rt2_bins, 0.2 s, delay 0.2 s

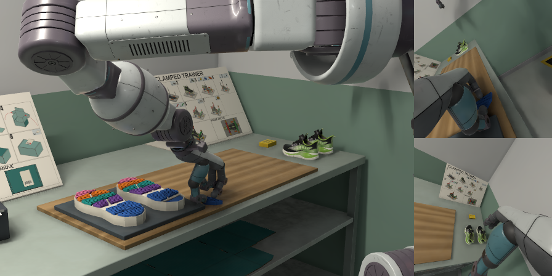R 650 -183 334, 0 0 -100, 100 0 0, 119, tips 21 -14 152, 30 130 154, 6 130 155. L 462 282 19, 0 0 -100, -54 84 0, 11, tips 24 -36 133, 26 -79 135, 8 -54 93. Base. Camera -872 719 539, 92 -30 -24, -31 -95 0

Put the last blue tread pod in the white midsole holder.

0 128 128 128 128 128 128 0 128 128 128 128 128 128 128 128 128 128 128 132 128 128 128 239 128 127 128 128 129 128 128 129 126 128 128 128
